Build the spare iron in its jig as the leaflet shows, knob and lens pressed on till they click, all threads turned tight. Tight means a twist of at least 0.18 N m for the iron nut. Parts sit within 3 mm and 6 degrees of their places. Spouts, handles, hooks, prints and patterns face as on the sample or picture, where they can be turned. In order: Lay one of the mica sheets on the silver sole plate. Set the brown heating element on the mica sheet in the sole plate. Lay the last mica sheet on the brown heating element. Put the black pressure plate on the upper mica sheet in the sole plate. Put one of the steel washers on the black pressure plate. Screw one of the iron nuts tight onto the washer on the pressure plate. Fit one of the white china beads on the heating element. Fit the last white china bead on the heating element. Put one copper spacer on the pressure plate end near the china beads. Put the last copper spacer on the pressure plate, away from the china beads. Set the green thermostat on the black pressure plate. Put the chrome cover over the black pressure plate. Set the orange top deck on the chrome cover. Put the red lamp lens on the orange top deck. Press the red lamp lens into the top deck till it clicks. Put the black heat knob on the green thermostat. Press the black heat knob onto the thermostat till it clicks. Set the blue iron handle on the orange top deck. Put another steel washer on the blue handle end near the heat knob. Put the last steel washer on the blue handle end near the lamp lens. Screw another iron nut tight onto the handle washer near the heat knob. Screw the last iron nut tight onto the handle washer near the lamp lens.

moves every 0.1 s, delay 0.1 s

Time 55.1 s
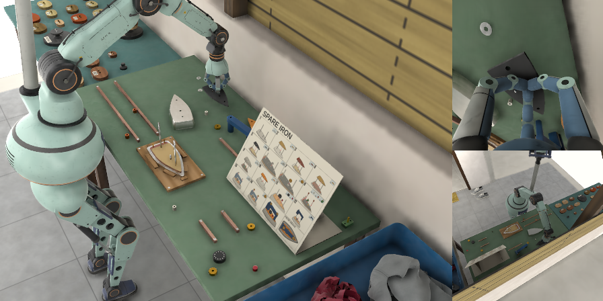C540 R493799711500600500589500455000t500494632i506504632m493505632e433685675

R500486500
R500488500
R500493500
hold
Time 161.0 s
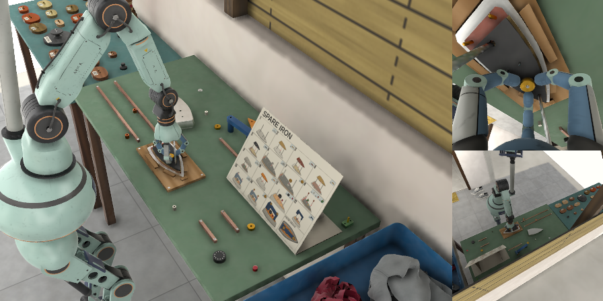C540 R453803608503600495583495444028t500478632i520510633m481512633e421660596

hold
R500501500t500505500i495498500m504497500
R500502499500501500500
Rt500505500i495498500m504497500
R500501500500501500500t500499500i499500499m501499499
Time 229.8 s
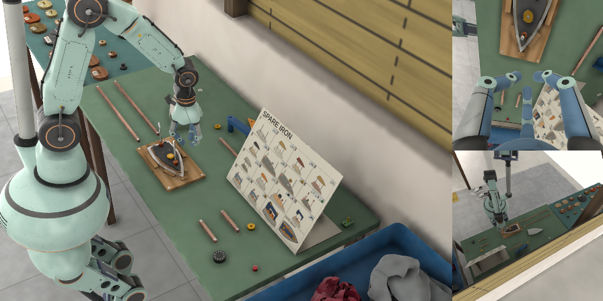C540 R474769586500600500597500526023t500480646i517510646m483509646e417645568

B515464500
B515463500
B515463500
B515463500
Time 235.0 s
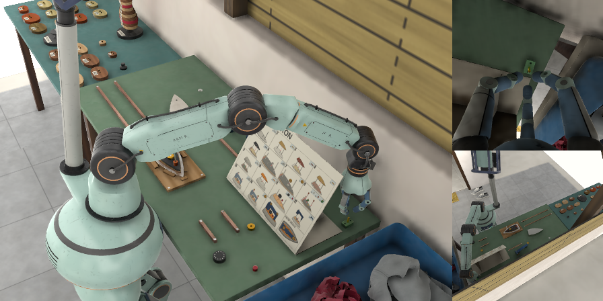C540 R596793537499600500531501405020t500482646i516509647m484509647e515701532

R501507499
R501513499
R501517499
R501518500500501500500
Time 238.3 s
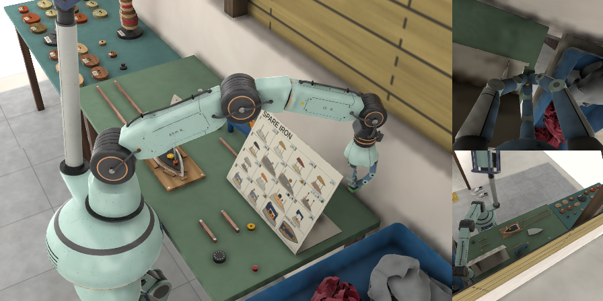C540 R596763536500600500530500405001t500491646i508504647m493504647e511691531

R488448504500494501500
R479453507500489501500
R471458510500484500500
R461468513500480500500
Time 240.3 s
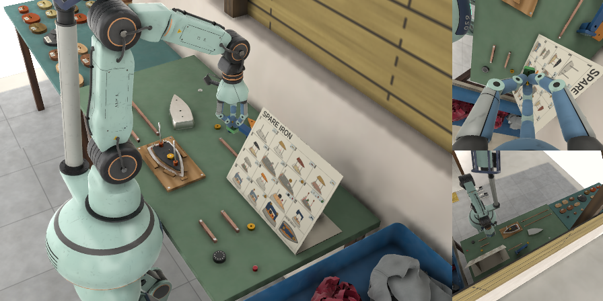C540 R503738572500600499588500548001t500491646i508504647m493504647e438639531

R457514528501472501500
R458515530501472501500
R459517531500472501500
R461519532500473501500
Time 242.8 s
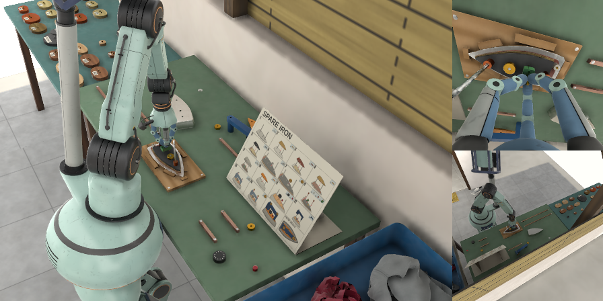C540 R448793615500600500477500597002t500491646i508504647m493504647e446654573

R500504499
R500504500
R500504500
hold
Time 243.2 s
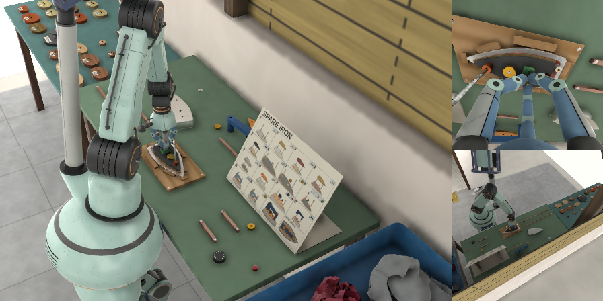C540 R448795615500600501479499598002t500491646i508504647m493504647e446655574

hold
hold
R500502500
R500504500
hold
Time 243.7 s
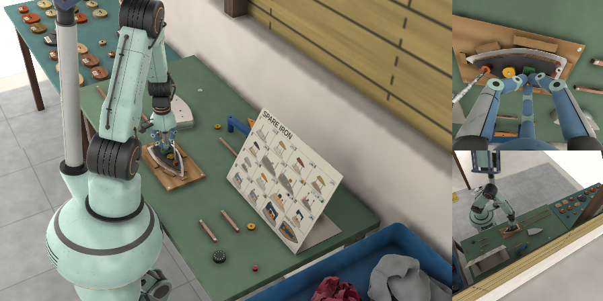C540 R448795615500600501479499598002t500491646i508504647m493504647e447656575

R500501500
Rm506495496
hold
Rt500504498i495497497m505496497
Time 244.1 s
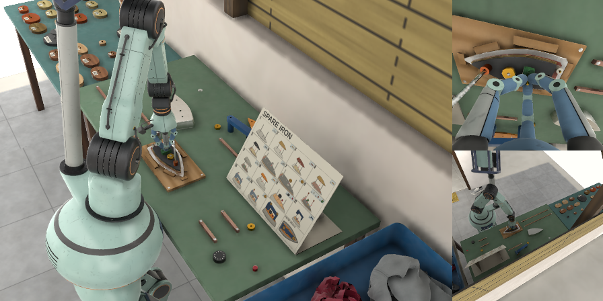C540 R448796615500600501479499598002t500491646i508504647m493504647e447656575

Rt500501499i498499499m502499499
Rt500499500i501501500m499501500
Rt500497500i503502500m497502500
Rt500496500i504502500m497502500
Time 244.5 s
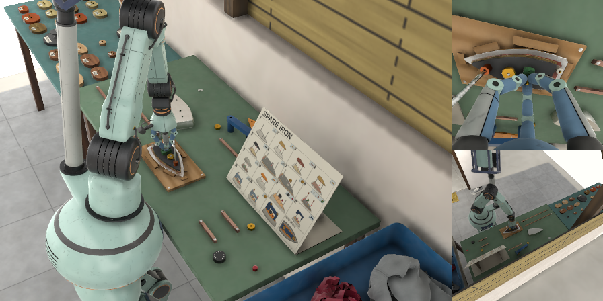C540 R448796615500600501479499598003t500490646i509504647m492504647e447656575

Rm497502500
Rt500499500i503502500m497502500
Rt500499500
Ri501501500
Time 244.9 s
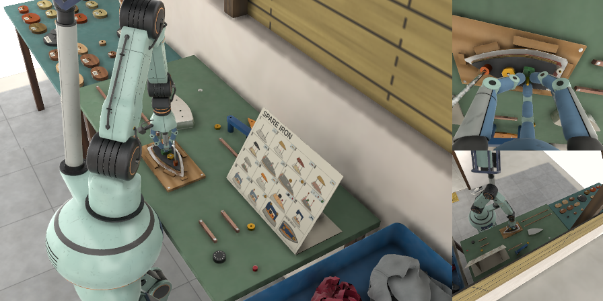C540 R448796615500600501479499598011t500486646i512506647m489507647e447656575

hold
hold
R500494500
R500486500
R500474500500500499500
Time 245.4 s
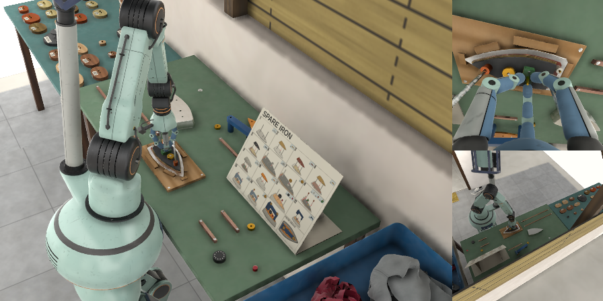C540 R448795615500600501479499598013t500486646i513507647m487507647e447655575

R500463500
R500455500
R500454500
R500465500499500501500
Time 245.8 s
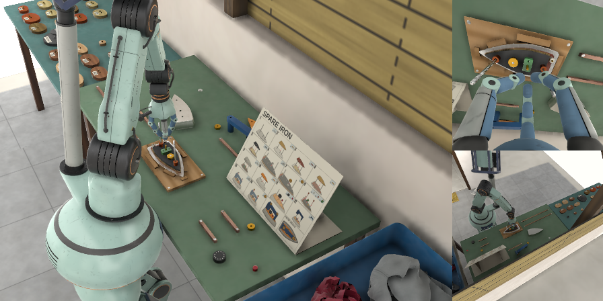C540 R448780615501600501479499598013t500486646i513507647m487507647e444648562

R500478501
R500490501
hold
R500500500
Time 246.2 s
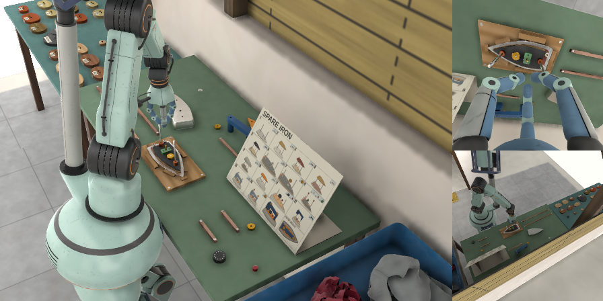C540 R448769615500600500479500598013t500486646i513507647m487507647e442645554

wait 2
B498504500
B494510500
R499500501 B490517500
B487523501
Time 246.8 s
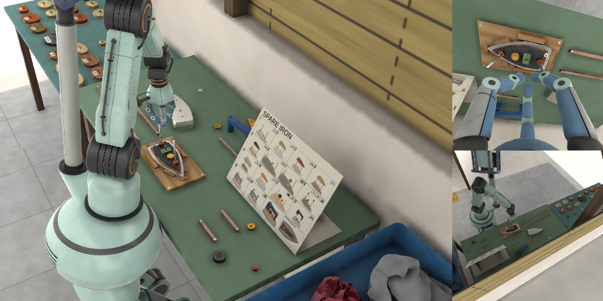C540 R447769616500600500479500598013t500486646i513507647m487507647e440645555

B485528501
B483531500
B481533500
B481533501
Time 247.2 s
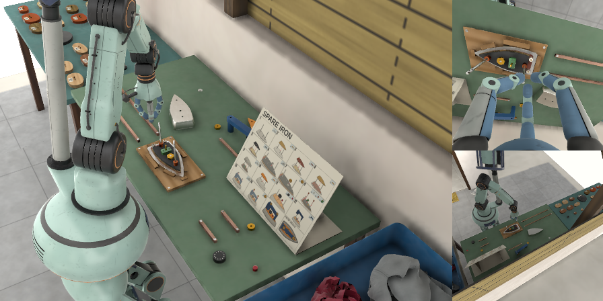C540 R435769623500600500479500598013t500486646i513507647m487507647e429645562

B481533501
B483531501
B485526500
B489521500
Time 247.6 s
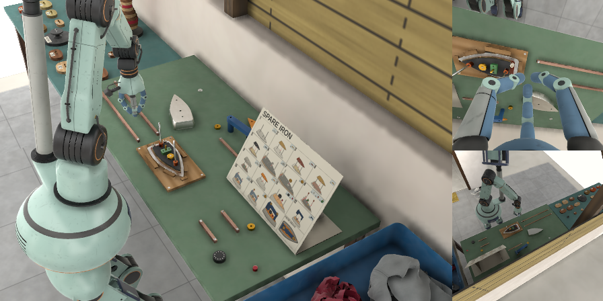C540 R420769631500600500478500598013t500486646i513507647m487507647e414645570

B492515500
B495508500
hold
hold
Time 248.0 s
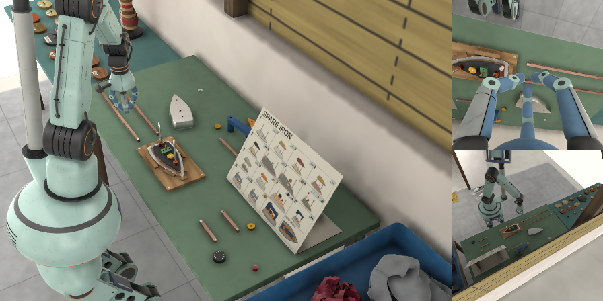C540 R413769635500600500478500598013t500486646i513507647m487507647e407645574

hold
hold
hold
hold
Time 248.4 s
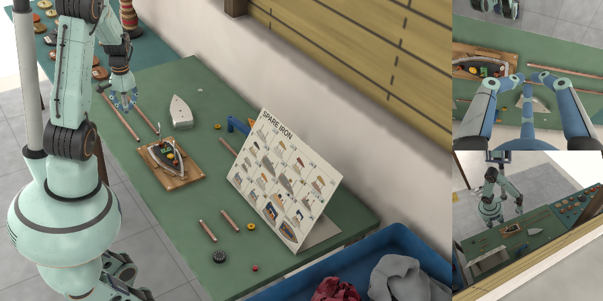C540 R413769635500600500478500598013t500486646i513507647m487507647e407645574

hold
R504496505500502500500t500494501i504503500m496502500
R508493512500504500500t500483501i514509500m485508500
R517501523500507500500t500472500i524514500m475514500
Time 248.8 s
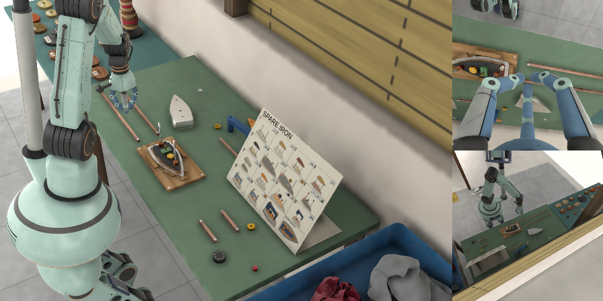C540 R414768636500600500480500598015t500485646i513507647m487508647e408645574

R525512533500510500500t500465500i531518500m469518500
R529519539500512500500
R529523540500513499500
R528525538500512499500
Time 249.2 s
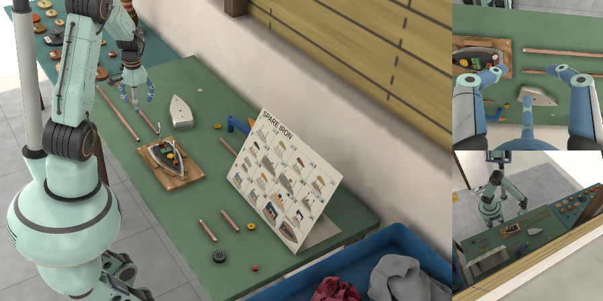C540 R423772649500600500494500600082t500450647i542524647m458524647e412651586

R528526538501512499500
R529526538501512499500
R528526538501512499500
R527525537501512499500
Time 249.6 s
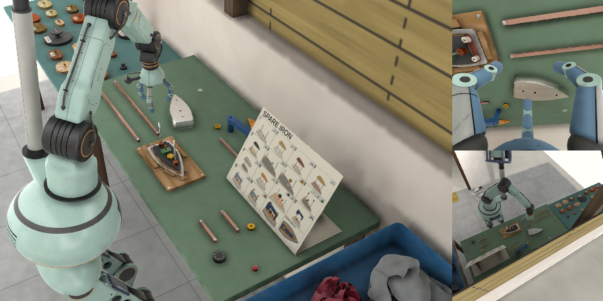C540 R436783665500600499512501599093t500445647i547527647m453527647e419664603

R525523535501511499500
R520518527501508500500
R513512518501506500500
R506506508
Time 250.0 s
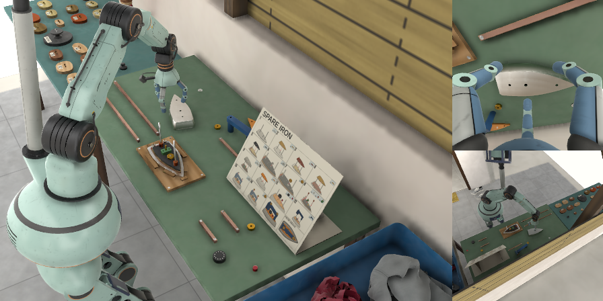C540 R447793680500600499528501596093t500445647i547527647m453527647e425679614

hold
R500500500
hold
Rt500510500i492495500m489507500
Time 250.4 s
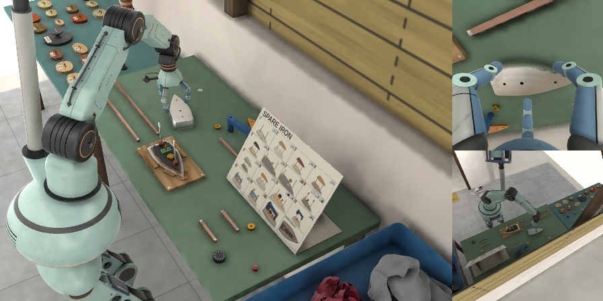C540 R448794682500600500530500595093t500445647i547527647m453527647e426681615

Ri484491500m491505502
Ri485491500m492505501
Rm493504501
Rm492504500
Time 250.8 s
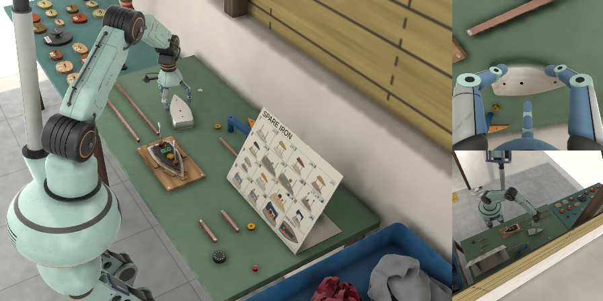C540 R448794682500600500530500595084t500454647i534520647m443533648e426681615

Rm492504500
Rm492504499
Rm492505499
hold
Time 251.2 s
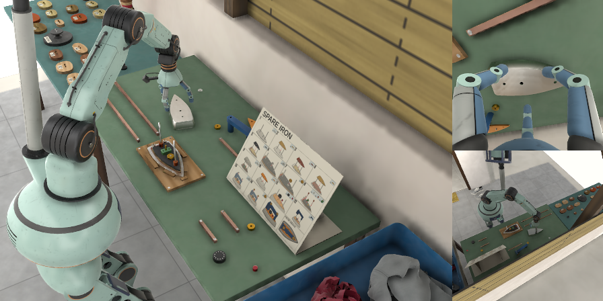C540 R448794682500600500530500595090t500455647i532518647m433538648e426681615

Rm497502499
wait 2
R500505500
R499510501
R500514501
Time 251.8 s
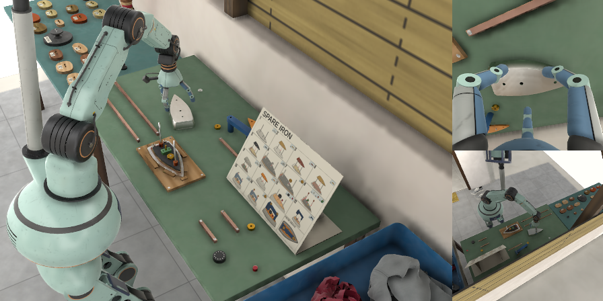C540 R448796682500600500530500595093t500455647i532518647m429541647e426682616

R500515500
R500515500
R500513500
R500512500
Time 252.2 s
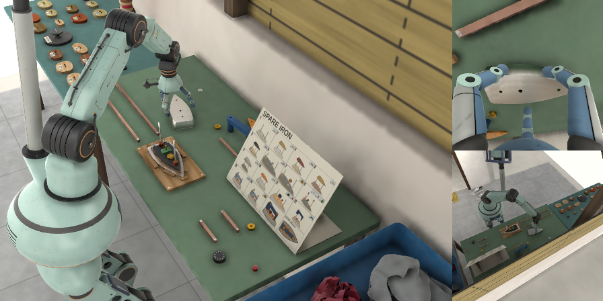C540 R448801682500600500530500595093t500455647i532518647m429541646e427685618

R500510500
R500505500
hold
hold
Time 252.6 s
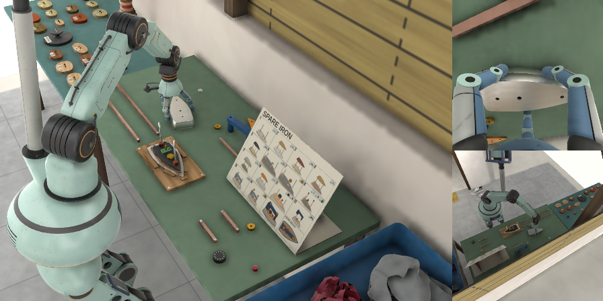C540 R448805682500600500530500595093t500455647i532518647m429541646e427687619

Rm504498500
Rm508496501
Rm508496501
Rm510494501
Rm511493501
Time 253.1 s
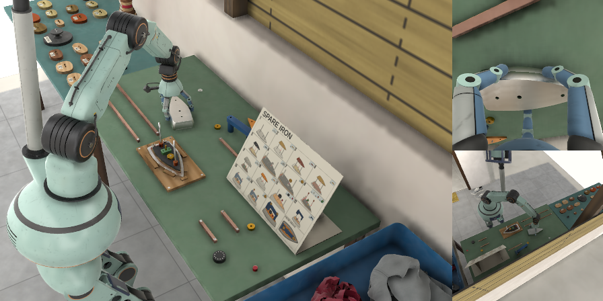C540 R448805682500600500530500595088t500455647i532518647m435538647e427687619

Rt500501499i499500500m512492501
Rt500503499i498501500m515490502
Rt500505499i496503500m518487502
Rt500507499i494504499m520485502
Rt500508499i492505499m521485502
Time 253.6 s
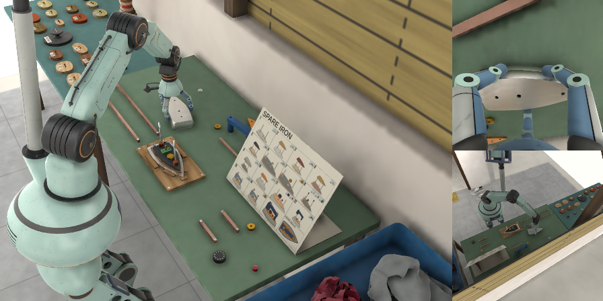C540 R448805682500600500530500595087t500453646i533516647m439536647e427687619

hold
hold
R500496500
R500491500
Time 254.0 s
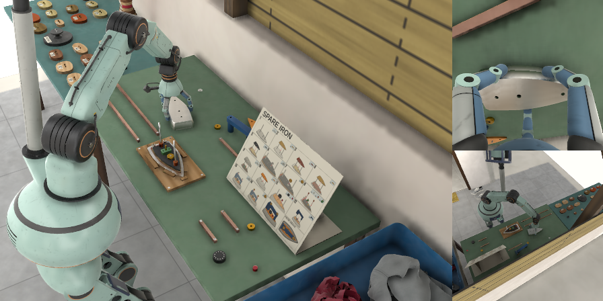C540 R448805682500600500530500595086t500454646i532517647m439536647e427687619

R500485500
R500482500
R500484500
R500488500
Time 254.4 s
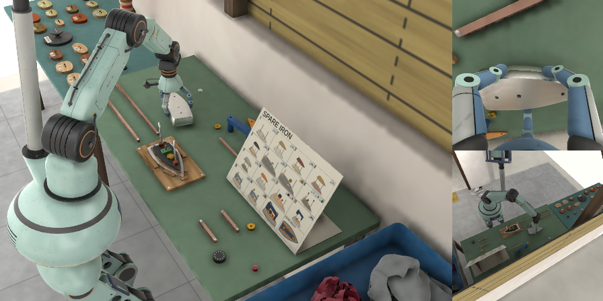C540 R448799682500600500530500595086t500454646i532517647m439536647e426683617

R500493500
hold
hold
hold
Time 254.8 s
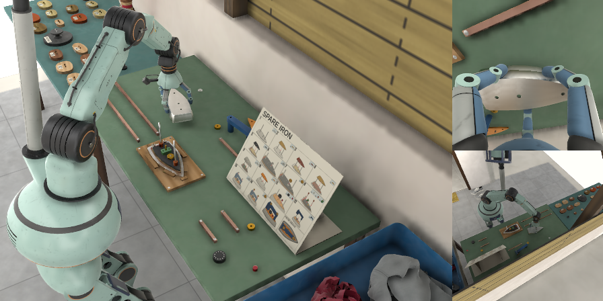C540 R448796682500600500530500595086t500454646i532517647m439536647e426682616

R500491500
R500481499500501499500
R500467497500505499500
R500457493500509500500
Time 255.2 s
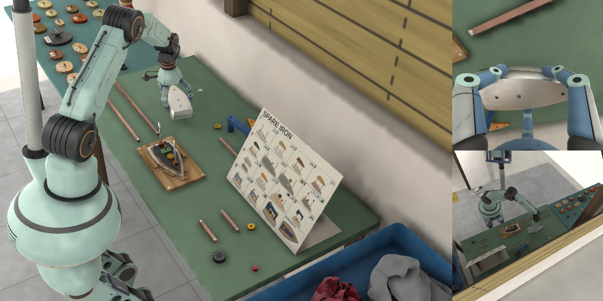C540 R448789682501600500533500594086t500454646i532517647m439536647e425678613

R501456487500515500500
R502462483500521500500
R502471481500523500500
R502479480499524500500
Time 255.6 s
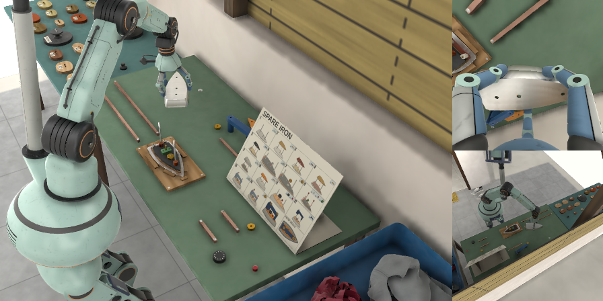C540 R449773676501600500555499584086t500454646i532518647m439536647e423669606

R503484480499524500500
R503488481500524500500
R502491481500524500500
R502492480500524500500
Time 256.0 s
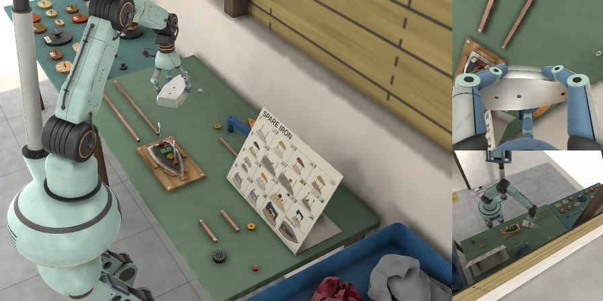C540 R450767667501600500581499558086t500454646i532518647m439536647e422662598

R502494480500525500500
R502496480500524500500
R502497480499524500500
R502498480499524500500
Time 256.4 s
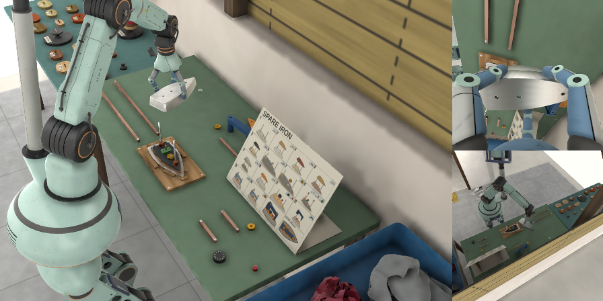C540 R450765658501600500597499525086t500454646i532518647m439536647e421657592

R502499480500524500500
R502499480500524500500
R502499480500525500500
R502499480500525500500
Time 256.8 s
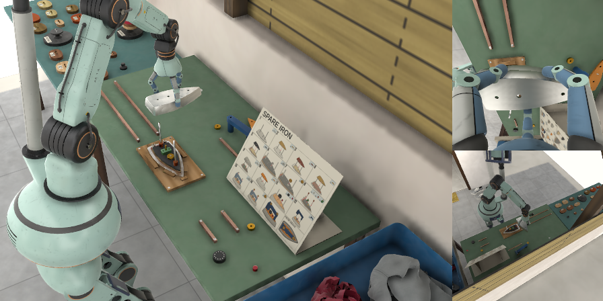C540 R451764650501600499599499487086t500454646i532518647m439536647e421653586

R502500480500524500500
R502500480499524500500
R502500480499524500500
R502499481500524499500
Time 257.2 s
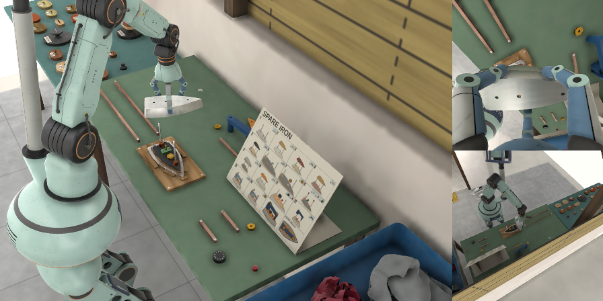C540 R452764641500600499588499452086t500454646i532518647m439536647e420650581

R502499480500524499500
R502499479500524500500
R502500480500524500500
R502500481500524500500
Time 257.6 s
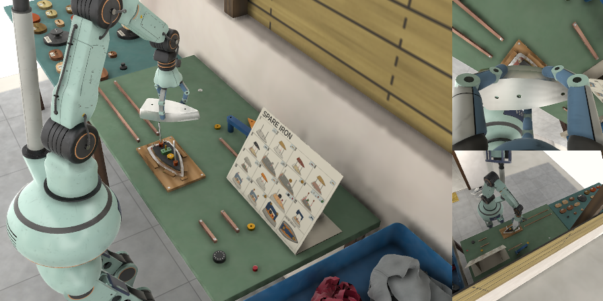C540 R453764632501600499564499423086t500454646i532518647m439536647e418647575

R502501480500524500500
R502502480500525500500
R502504480499525500500
R502506480499524500500
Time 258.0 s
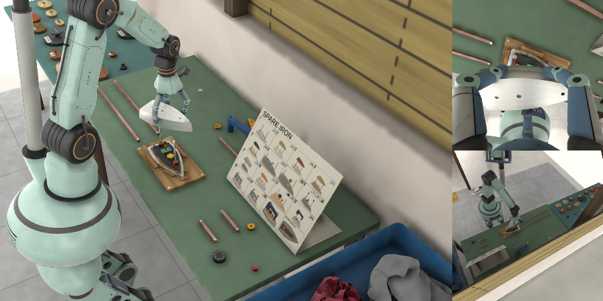C540 R454765623501600499531499405086t500454646i532518647m439536647e417646570

R502513481500523500500
R501519482500522500500
R501520488500515499500
R501518494500507499500
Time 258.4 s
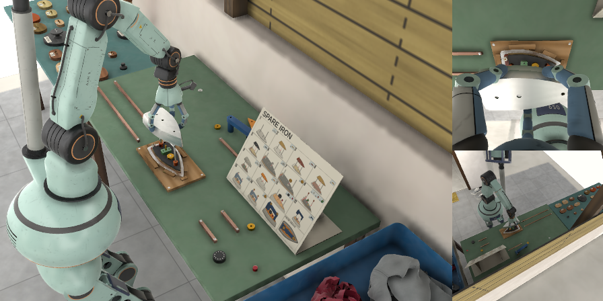C540 R455773615501600499496499400086t500454646i532518647m439536647e419646569

R500510498
R500503500
R500500500
hold
R500500500
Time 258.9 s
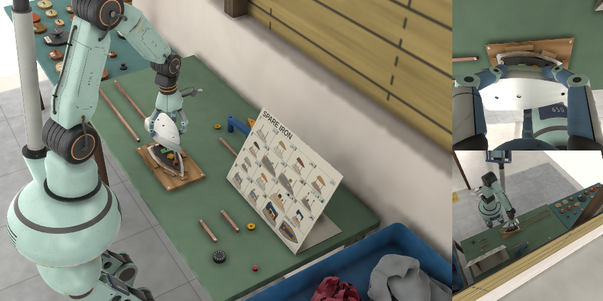C540 R455776614501600499495499400086t500454646i532518647m439536647e420647571

R500503501
R501506501
R501506500501501501500
R501505500
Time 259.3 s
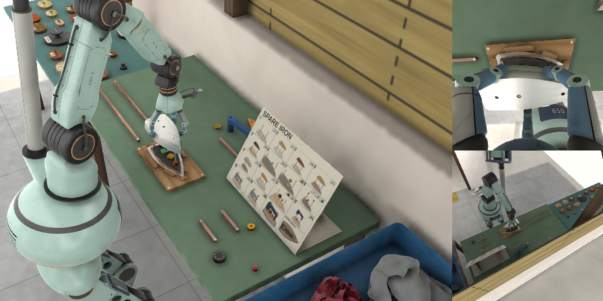C540 R455777615501600499494499400086t500454646i532518647m439536647e421647572

R500505500500500500500
R500504500
R500502500
hold
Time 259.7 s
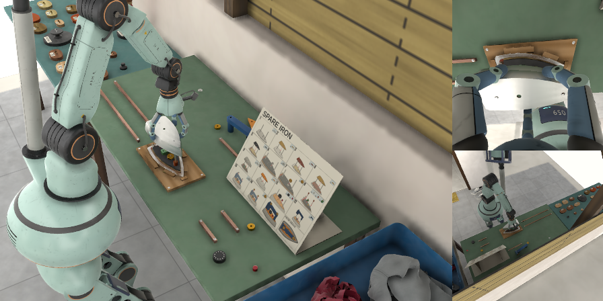C540 R455779615501600499494499400086t500454646i532518647m439536647e422648573

hold
R499505500
R499511500
R500519500
R501525500
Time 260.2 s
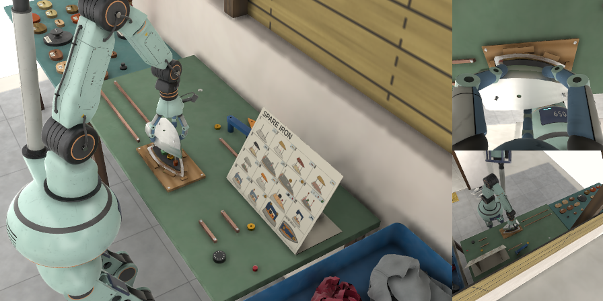C540 R455782614501600499494499400086t500454646i532518647m439536647e423649574

R500529500
R500529500
R500524500
R500519500
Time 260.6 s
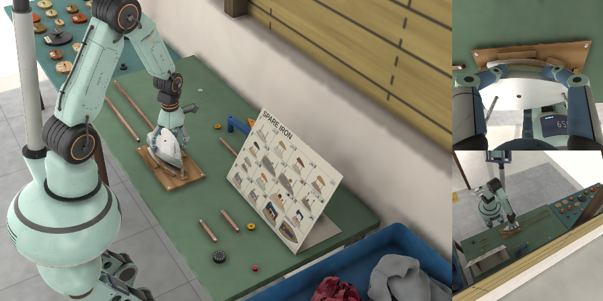C540 R455794615500600499494499400086t500454646i532518647m439536647e430655582

R500512500
R500508500
hold
R500501500
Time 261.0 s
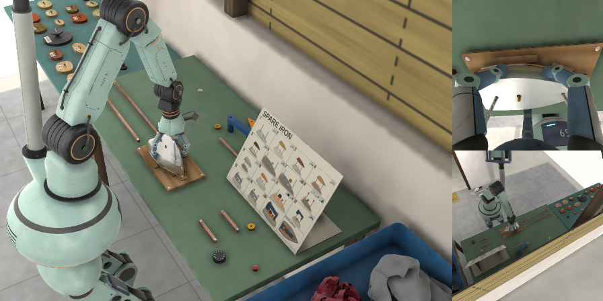C540 R455800615501600499494499400086t500454646i532518647m439536647e433659586

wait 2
Rt500501500i499501500
Rt500496502i505504502m517488503
Rt500484503i517511503m506495503
Rt500472502i530519502m496503502
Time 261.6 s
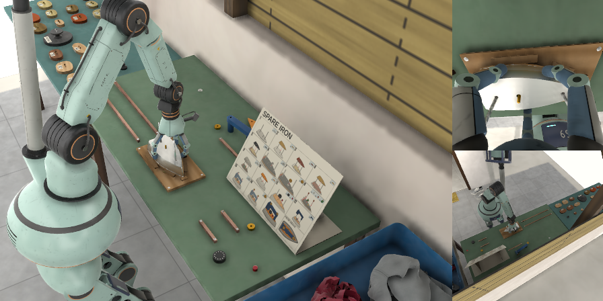C540 R455800614501600499494499400090t500451648i535519648m439534647e433659586

Rt500473499i533520498m490507499
hold
Rt500489497m494504498
Rt500494498
